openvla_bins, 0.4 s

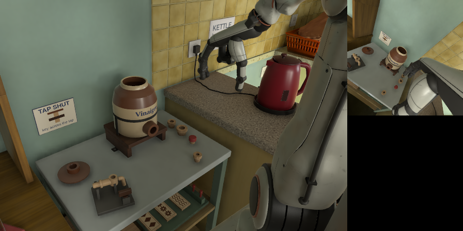R 148 -114 840, -3 86 51, -72 -37 59, 109, tips 22 1 177, 34 129 178, 8 133 178, -14 57 94, -30 55 85. Base. Camera 699, 4 -86 -52

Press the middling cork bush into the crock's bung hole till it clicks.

109 138 210 129 91 106 136 128 140 128 128 118 128 128 115 128 128 128 128 128 128 128 128 128 128
